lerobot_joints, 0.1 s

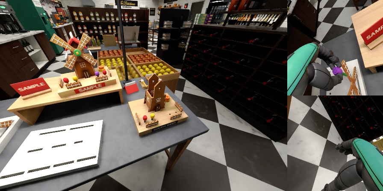R joints 85 135 -44 132 97 -81 43, 278 -487 294, 0 0 -100, 78 -62 1, 96, tips 15 -12 123, 21 106 124, 4 106 125, -13 107 122, -28 104 102. L joints 105 97 -75 95 73 -77 29, 455 597 233, 2 0 -100, -85 -53 -2, 14, tips 15 -32 124, 24 -59 126, 6 -62 125, -10 -43 56, -22 -42 51. Torso joints 209. Base. Head -4 30. Camera 164 -7 448, 77 -7 -63, -8 -100 1
{"right_j1.pos": 85.3, "right_j2.pos": 134.8, "right_j3.pos": -44.3, "right_j4.pos": 131.8, "right_j5.pos": 96.8, "right_j6.pos": -80.6, "right_j7.pos": 43.0, "right_grip.pos": 100, "right_thumb_x.pos": 14.9, "right_thumb_y.pos": -12.0, "right_thumb_z.pos": 123.1, "right_index_x.pos": 21.1, "right_index_y.pos": 105.6, "right_index_z.pos": 124.2, "right_middle_x.pos": 4.0, "right_middle_y.pos": 106.3, "right_middle_z.pos": 125.3, "right_ring_x.pos": -12.5, "right_ring_y.pos": 106.7, "right_ring_z.pos": 121.6, "right_little_x.pos": -28.1, "right_little_y.pos": 104.4, "right_little_z.pos": 102.2, "left_j1.pos": 104.9, "left_j2.pos": 97.4, "left_j3.pos": -74.8, "left_j4.pos": 95.4, "left_j5.pos": 73.0, "left_j6.pos": -76.7, "left_j7.pos": 29.3, "left_grip.pos": 15, "left_thumb_x.pos": 15.4, "left_thumb_y.pos": -31.6, "left_thumb_z.pos": 124.0, "left_index_x.pos": 24.2, "left_index_y.pos": -59.2, "left_index_z.pos": 125.6, "left_middle_x.pos": 6.1, "left_middle_y.pos": -61.9, "left_middle_z.pos": 125.2, "left_ring_x.pos": -10.0, "left_ring_y.pos": -43.2, "left_ring_z.pos": 55.7, "left_little_x.pos": -21.5, "left_little_y.pos": -41.5, "left_little_z.pos": 51.3, "t1.pos": 208.8, "forward.pos": 0.0, "left.pos": 0.0, "turn_left.pos": 0.0, "pan.pos": -4.5, "tilt.pos": 29.6}

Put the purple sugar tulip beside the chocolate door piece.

{"right_j1.pos": 85.2, "right_j2.pos": 134.7, "right_j3.pos": -44.4, "right_j4.pos": 131.8, "right_j5.pos": 96.7, "right_j6.pos": -80.5, "right_j7.pos": 43.0, "right_grip.pos": 100, "right_thumb_x.pos": 14.9, "right_thumb_y.pos": -12.0, "right_thumb_z.pos": 123.1, "right_index_x.pos": 21.1, "right_index_y.pos": 105.6, "right_index_z.pos": 124.2, "right_middle_x.pos": 3.9, "right_middle_y.pos": 106.3, "right_middle_z.pos": 125.3, "right_ring_x.pos": -12.6, "right_ring_y.pos": 106.7, "right_ring_z.pos": 121.6, "right_little_x.pos": -28.2, "right_little_y.pos": 104.3, "right_little_z.pos": 102.2, "left_j1.pos": 105.9, "left_j2.pos": 96.5, "left_j3.pos": -72.9, "left_j4.pos": 102.5, "left_j5.pos": 77.7, "left_j6.pos": -79.4, "left_j7.pos": 27.4, "left_grip.pos": 1, "left_thumb_x.pos": 16.9, "left_thumb_y.pos": -42.6, "left_thumb_z.pos": 120.9, "left_index_x.pos": 23.2, "left_index_y.pos": -54.0, "left_index_z.pos": 124.0, "left_middle_x.pos": 6.0, "left_middle_y.pos": -56.3, "left_middle_z.pos": 123.2, "left_ring_x.pos": -10.2, "left_ring_y.pos": -43.6, "left_ring_z.pos": 55.4, "left_little_x.pos": -21.1, "left_little_y.pos": -41.5, "left_little_z.pos": 51.4, "t1.pos": 209.1, "forward.pos": 0.0, "left.pos": 0.0, "turn_left.pos": 0.0, "pan.pos": -4.5, "tilt.pos": 29.6}
